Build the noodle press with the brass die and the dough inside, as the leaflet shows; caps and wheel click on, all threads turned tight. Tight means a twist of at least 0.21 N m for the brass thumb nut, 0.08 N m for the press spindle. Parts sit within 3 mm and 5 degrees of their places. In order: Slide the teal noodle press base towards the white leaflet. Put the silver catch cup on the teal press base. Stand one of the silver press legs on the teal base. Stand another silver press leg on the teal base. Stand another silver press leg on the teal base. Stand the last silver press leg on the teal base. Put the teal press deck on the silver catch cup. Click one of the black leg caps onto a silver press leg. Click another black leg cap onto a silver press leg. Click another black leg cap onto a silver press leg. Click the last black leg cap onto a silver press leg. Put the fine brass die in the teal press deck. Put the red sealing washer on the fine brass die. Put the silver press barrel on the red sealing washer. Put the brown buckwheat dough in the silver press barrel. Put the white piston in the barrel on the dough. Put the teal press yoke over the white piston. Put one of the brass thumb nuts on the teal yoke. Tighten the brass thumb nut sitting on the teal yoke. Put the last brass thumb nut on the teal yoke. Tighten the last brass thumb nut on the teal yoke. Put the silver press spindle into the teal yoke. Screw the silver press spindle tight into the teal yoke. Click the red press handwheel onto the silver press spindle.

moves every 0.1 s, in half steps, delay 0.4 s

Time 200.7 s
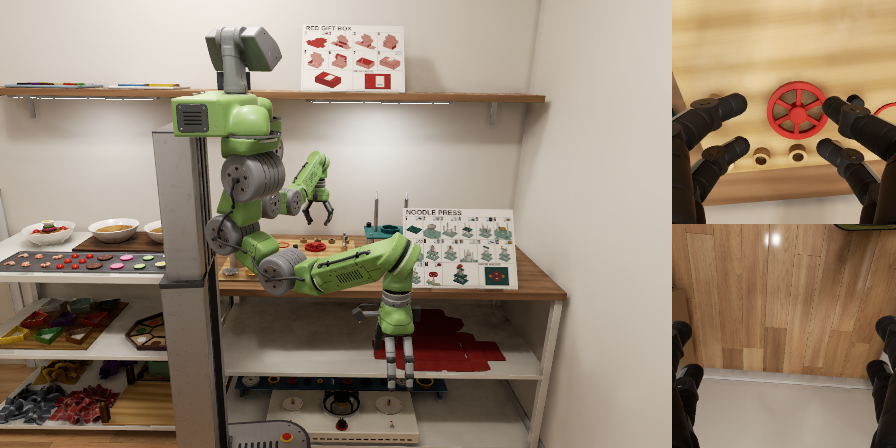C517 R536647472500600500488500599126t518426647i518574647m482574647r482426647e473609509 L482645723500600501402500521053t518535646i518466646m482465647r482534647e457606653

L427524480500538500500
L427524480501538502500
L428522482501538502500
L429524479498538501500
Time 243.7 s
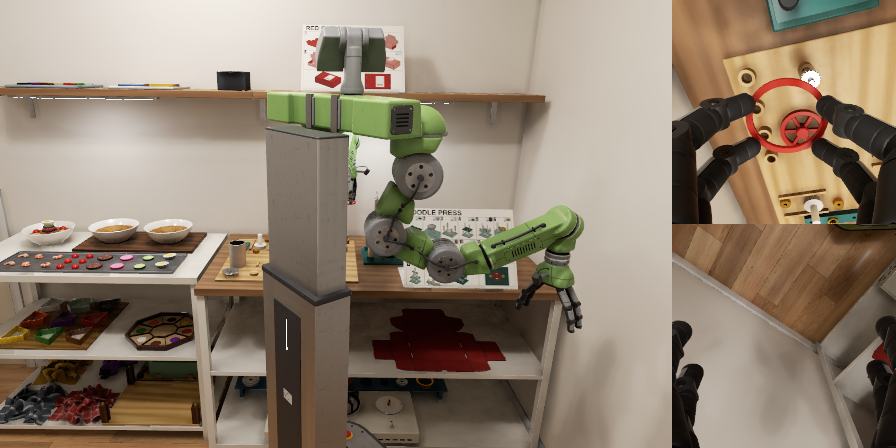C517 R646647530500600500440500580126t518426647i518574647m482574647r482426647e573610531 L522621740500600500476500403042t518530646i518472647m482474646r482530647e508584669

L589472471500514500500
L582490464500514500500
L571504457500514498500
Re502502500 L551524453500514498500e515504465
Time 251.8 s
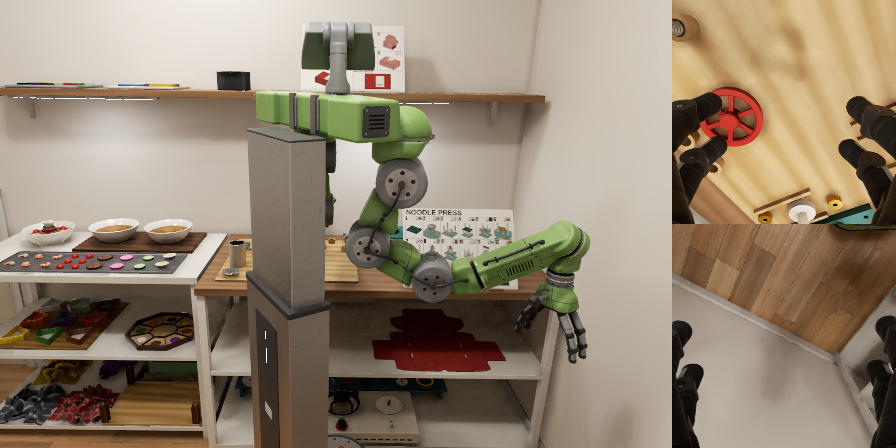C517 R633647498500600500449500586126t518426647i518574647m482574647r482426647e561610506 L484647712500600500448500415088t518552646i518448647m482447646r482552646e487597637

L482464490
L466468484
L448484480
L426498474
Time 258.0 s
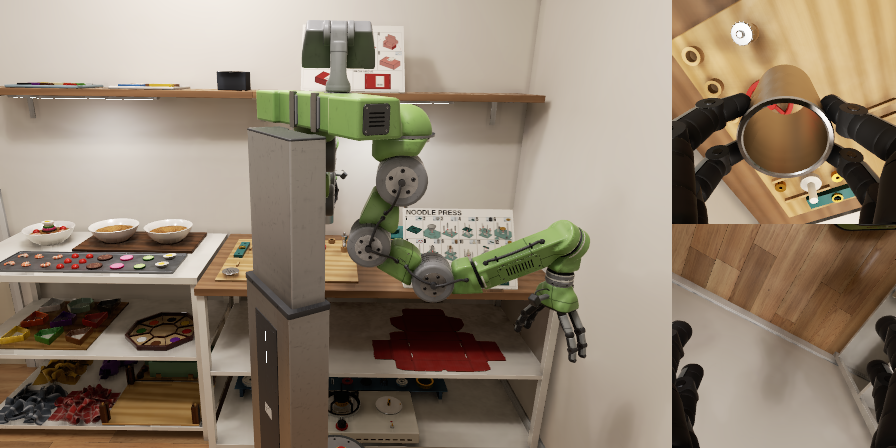C517 R633647499500600500448500586126t518426647i518574647m482574647r482426647e561611506 L499622726500600499455499410047t519532646i518469646m482469646r482533646e494581652

L602460526
L604458518
L604460510502498498500
L606462496502496498500
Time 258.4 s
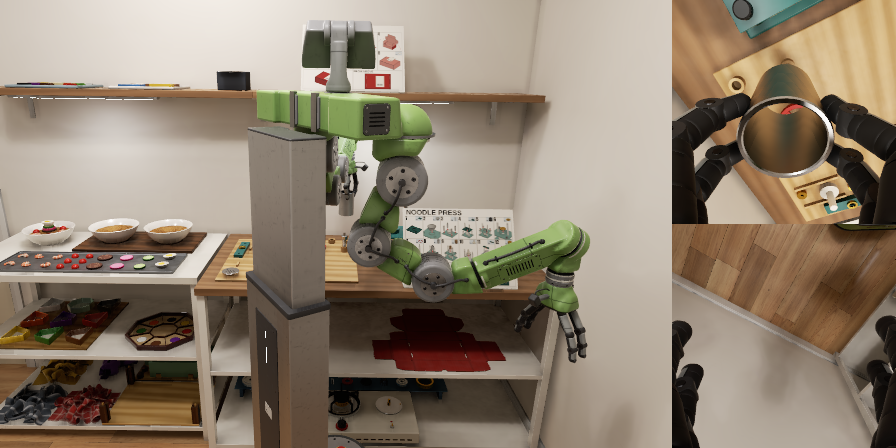C517 R633647499500600500448500586126t518426647i518574647m482574647r482426647e561611506 L521616734499600499457499410047t519532646i518469646m482469646r482533646e504574661

L602466480
L588470460502496500500
L570480446
L548496444
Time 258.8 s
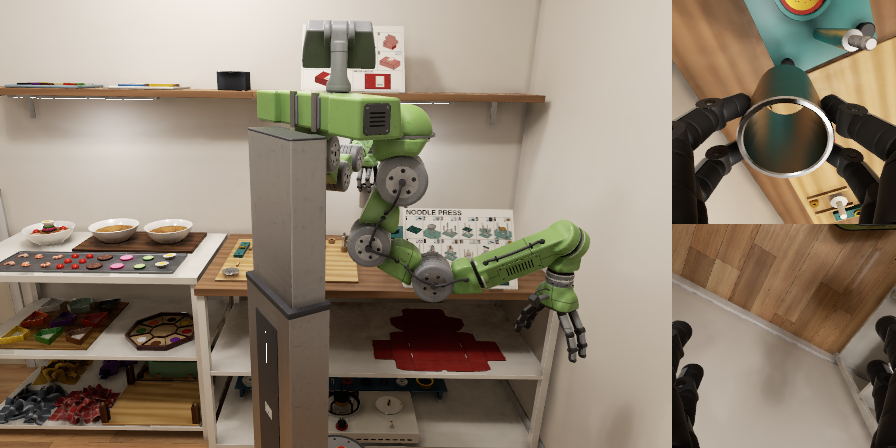C517 R633647499500600500448500586126t518426647i518574647m482574647r482426647e561611506 L540610737500600499459499409047t519532646i518469646m482469646r482533646e514567666

L528518450500498498500
L514548462
L508572470
L504574476i501538483m501538484r501458482
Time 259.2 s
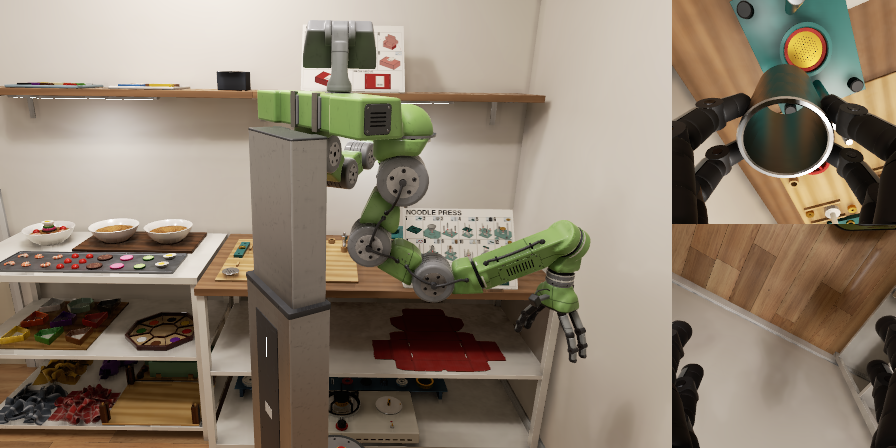C517 R633647499500600500448500586126t518426647i518574647m482574647r482426647e561611506 L559606728499600500461500408047t519532646i518469646m482469646r482533646e525565662

L502558480i501538483m501538484r501458482
L500528486i501538483m501538484r501458482
Li501538483m501538484r501458482
Li501538483m501538484r501458482
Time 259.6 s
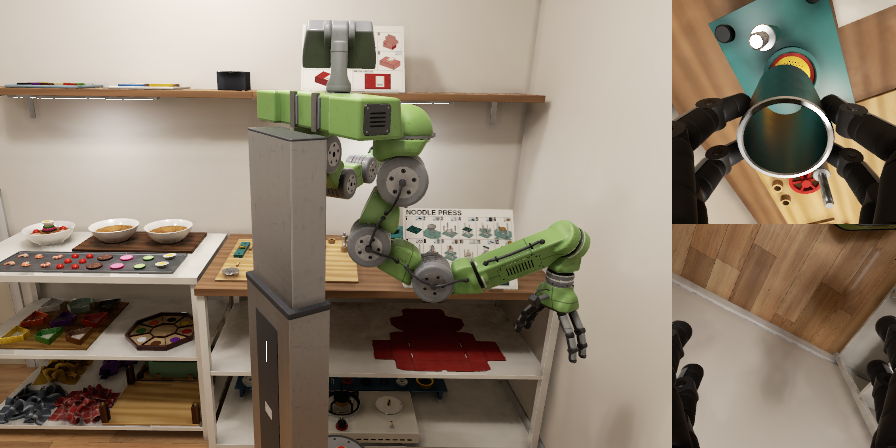C517 R633647499500600500448500586126t518426647i518574647m482574647r482426647e561611506 L562620722500600500462500408047t519532646i518469646m482469646r482533646e525579657

Li501538483m501538484r501458482
Li501538483m501538484r501458482
Li501538483m501538484r501458482
Li501538483m501538484r501458482
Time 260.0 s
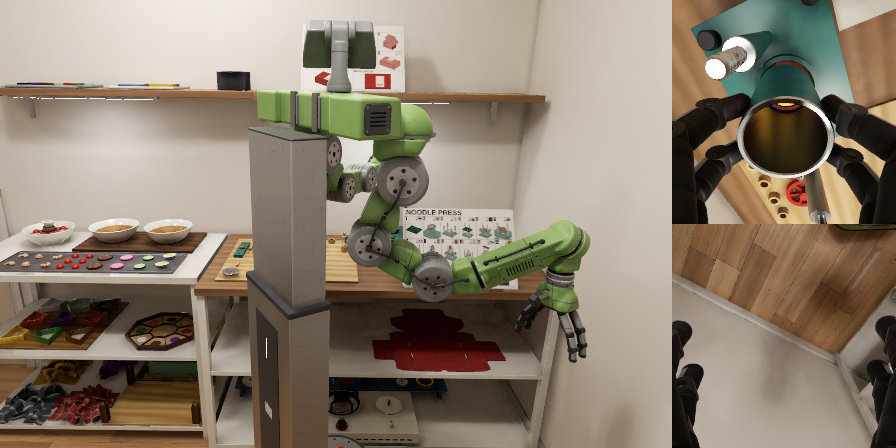C517 R633647499500600500448500586126t518426647i518574647m482574647r482426647e561611506 L562624720500600500462500408047t519533646i518469646m482469646r482533646e525582656

L498492494i501538483m501538484r501458482
Li501538483m501538484r501458482
Li502538483m502538484r501458482
Li502538483m502538484r502458482
Li502538483m502538484r502458482
L498494496i502538483m502538484r502458482
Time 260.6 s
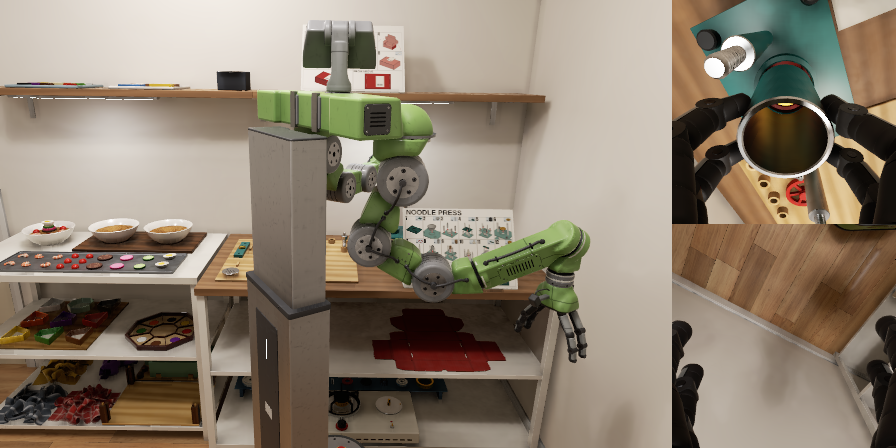C517 R633647499500600500448500586126t518426647i518574647m482574647r482426647e561611506 L562624720500600500462500408047t519533646i518469646m482469646r482533646e525582655

L498496496i502538483m502538484r502458482
L498502496i502538483m502538484r502458482
L498510496i502538483m502538484r502458482
L498514496i502538483m502538484r502458482
L498514496i502538483m502538484r502458482
L498512496i502538483m502538484r502458482
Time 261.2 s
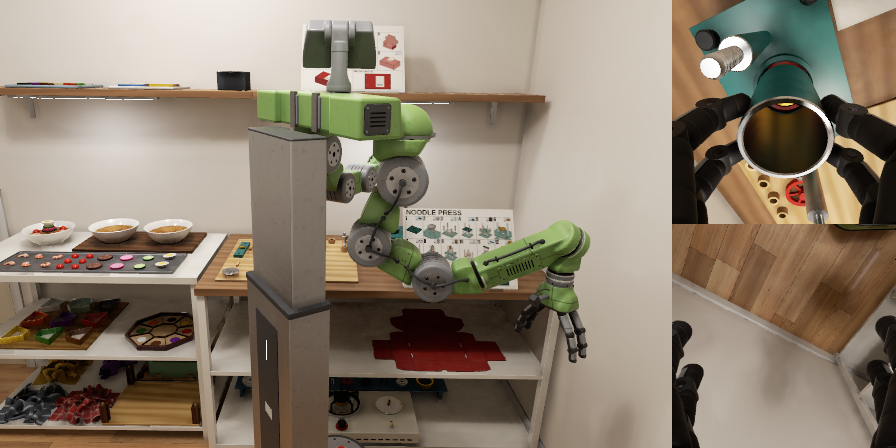C517 R633647499500600500448500586126t518426647i518574647m482574647r482426647e561611506 L562625720500600500462500408047t519533646i518469646m482469646r482533646e524583655

L498506496i502538483m502538484r502458482
L498500498i502538483m502538484r502458482
L498498496i502538483m502538484r502458482
Li502538483m502538484r502458482
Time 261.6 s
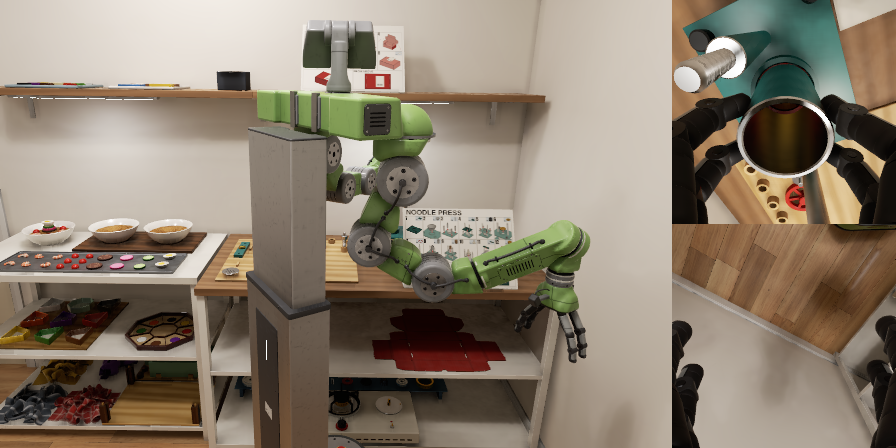C517 R633647499500600500448500586126t518426647i518574647m482574647r482426647e561611506 L562629720500600500462500408047t519533646i518469646m482469646r482533646e524586655

Li502538484m502538485r502458483
Li502538484m502538485r502458483
Li502538483m502538484r502458482
L498500498t499488497i501521494m501521494r501477494
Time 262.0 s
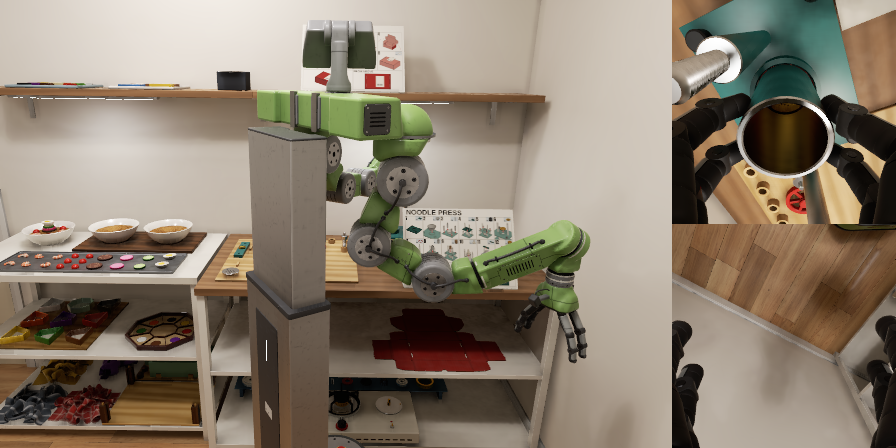C517 R633647499500600500448500586126t518426647i518574647m482574647r482426647e561611506 L562630720500600500462500408047t519533646i518469646m482469646r482533646e524586655

Lt500501500i500501500m500501500r500499500
Li500499500m500499500r500501500
Lt500501500i500499500m500499500r500501500
Lt500501500i500499500m500499500r500501500
Lt500502500i500498500m500498500r500502500
Lt500509500i500490500m500490500r500508500
Lt499511500i500486500m500487500r500511500
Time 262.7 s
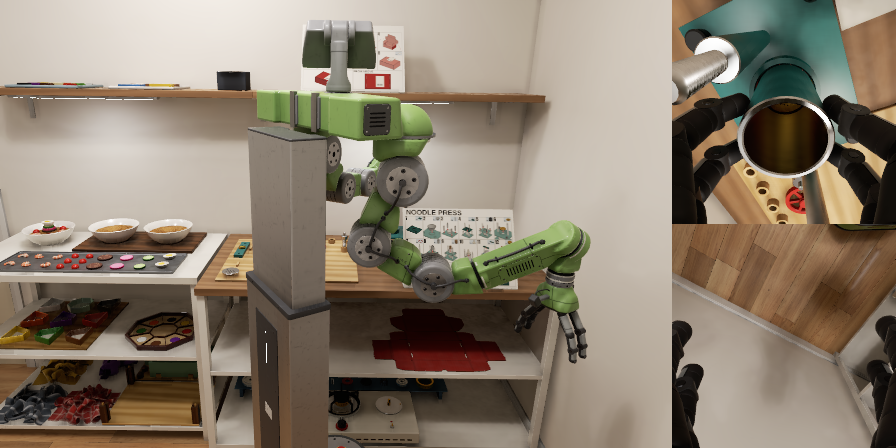C517 R633647498500600500448500586126t518426647i518574647m482574647r482426647e561611506 L562630720500600500462500408052t519535646i518467646m482467646r482536646e524586655

Lt499507500i500490500m500491500r500507500
L500498496i500496500
Lr500499500
Lr500499500
hold
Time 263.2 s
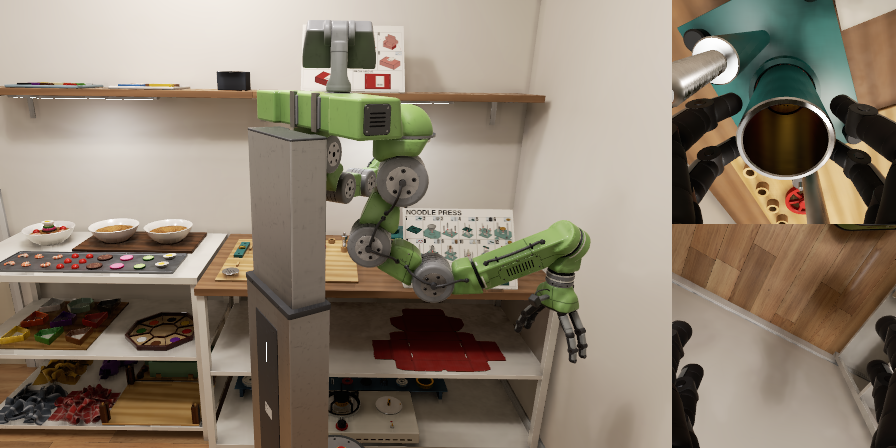C517 R633647499500600500448500586126t518426647i518574647m482574647r482426647e561611506 L561630720500600500462500408071t519544646i518457647m482457647r482544647e524586655

hold
L498484498
L498458498
L490436500
L476426502
L458438502
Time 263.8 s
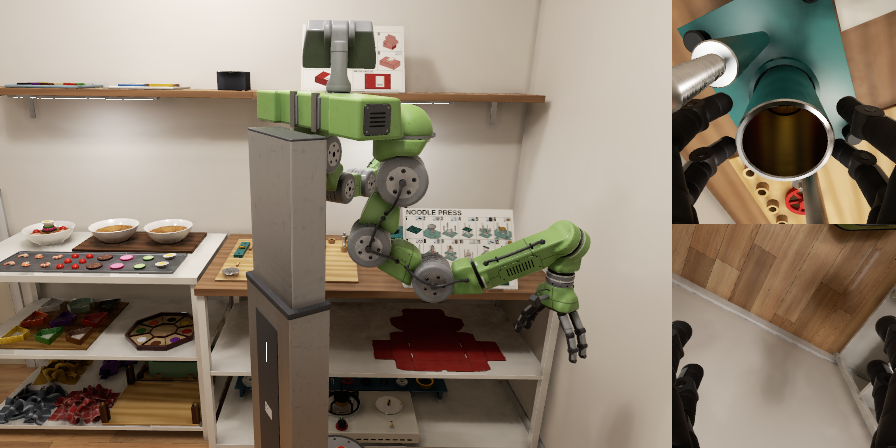C517 R633647499500600500448500586126t518426647i518574647m482574647r482426647e561611506 L562630720500600500462500408073t518545646i518455647m482455646r482544647e524586655

L438458502
L418480498
L400498492
L394514484
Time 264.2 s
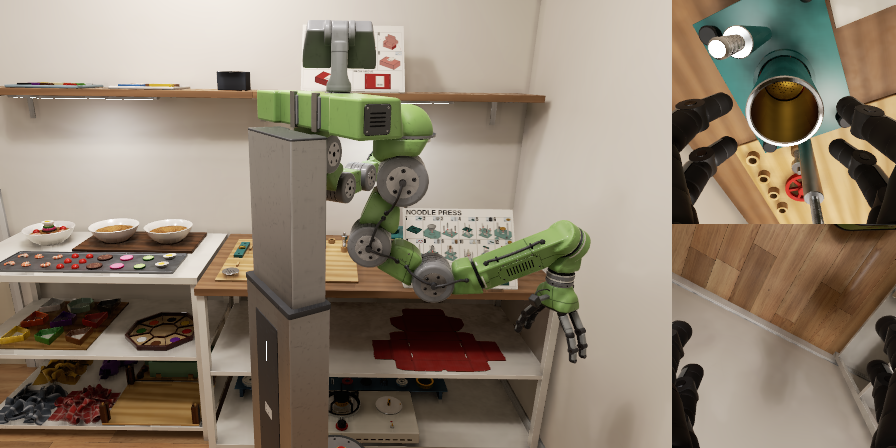C517 R633647499500600500448500586126t518426647i518574647m482574647r482426647e561611506 L559618720500600500462501408073t518545646i518455647m482455646r482544647e522578656

L400524476
L406534466500502502500
L410542456
L410550448
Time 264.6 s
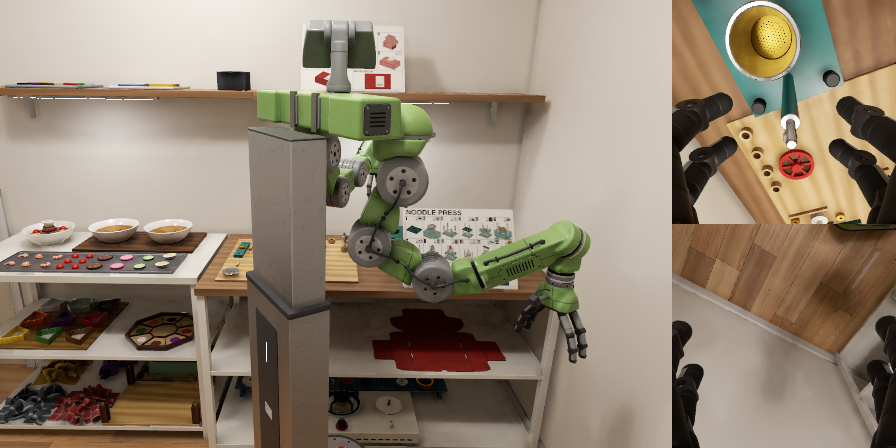C517 R633647499500600500448500586126t518426647i518574647m482574647r482426647e561611506 L541615720501600501462501408073t518545646i518455647m482455646r482544647e512580652

L412552442
L416552438
L418552434
L422554430
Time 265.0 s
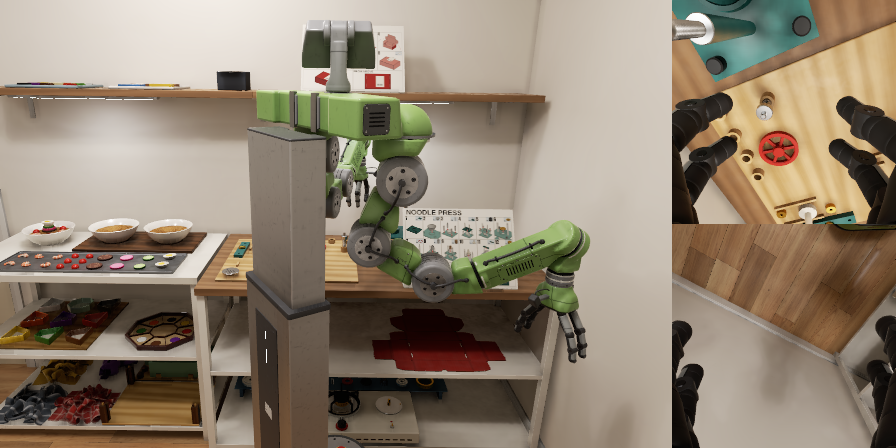C517 R633647499500600500448500586126t518426647i518574647m482574647r482426647e561611506 L522622713501600501461501408073t518545646i518455647m482455646r482544647e501589641

L424554428498502502500
L424552428
L424552428
L424554428
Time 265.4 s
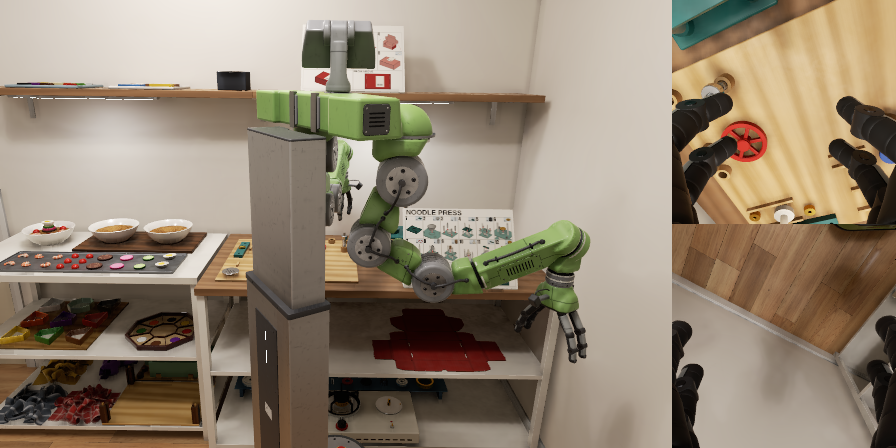C517 R633647499500600500448500586126t518426647i518574647m482574647r482426647e561611506 L506631702501600501461501408073t518545646i518455647m482455646r482544647e495596630

L422554428
L420554430
L420554434
L426548444
